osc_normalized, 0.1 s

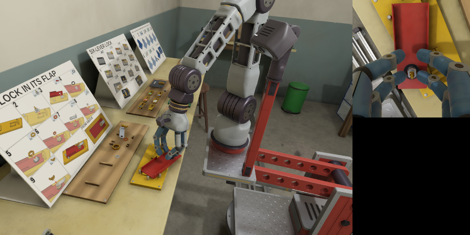R 548 322 47, 11 22 -97, 90 -43 0, 15, tips 18 -16 147, 18 16 147, -18 15 146, -18 -16 147. Base. Camera 440 942 539, 12 -86 -49, -98 -19 8

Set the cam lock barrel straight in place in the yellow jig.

[0.000, 0.000, 0.000, 0.019, -0.003, 0.000, 0.90, 0.000, 0.019, 0.000, 0.000, -0.013, 0.000, 0.000, -0.019, 0.000, 0.000, 0.012, 0.000, 0.000, 0.000, 0.000]
